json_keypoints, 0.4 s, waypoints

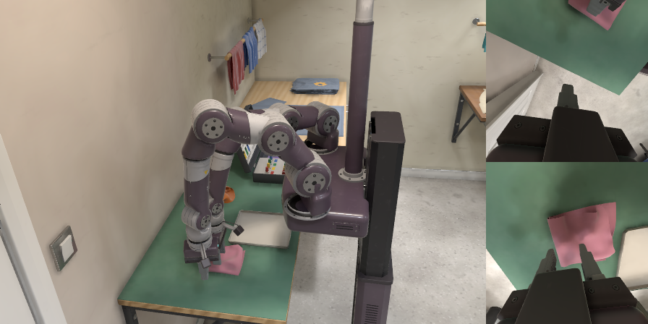R 372 104 59, -1 -5 -100, 4 -100 5, 47. L 348 302 158, 3 -9 -100, -95 -31 0, 0. Base. Camera -45 1204 1040, 24 -85 -47, -97 -24 -6
{"right": {"points": [373.2, 109.7, 178.6, 370.4, 137.6, 57.2, 373.4, 70.6, 60.3]}, "left": {"points": [344.6, 312.1, 277.3, 338.8, 298.5, 157.8, 357.9, 304.6, 157.9]}, "base": [0.0, 0.0, 0.000]}

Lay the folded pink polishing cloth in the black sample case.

{"right": {"points": [371.1, 118.9, 147.5, 368.4, 146.5, 26.0, 370.8, 79.5, 29.3]}, "left": {"points": [344.9, 312.0, 277.1, 339.0, 298.4, 157.6, 358.2, 304.5, 157.7]}}
